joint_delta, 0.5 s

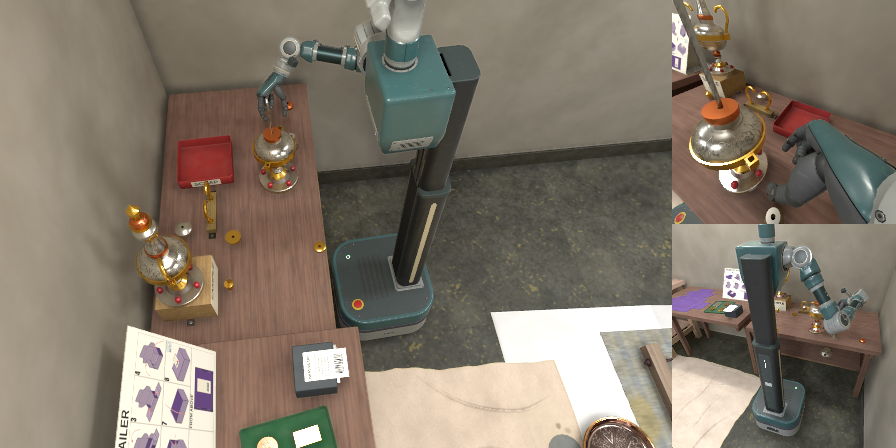R joints -24 33 32 102 82 -74 -20, 349 -345 904, -8 53 -85, 99 15 -1, 33, tips 15 13 124, 15 79 125, 6 43 74, -10 40 66, -21 39 59. Torso joints 813. Base. Camera 345 866 2165, -9 -51 -86, -99 17 0

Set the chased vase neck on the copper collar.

R497469517321560505312495t500504500i500498500m500500501r500500501l501500500 B500500500
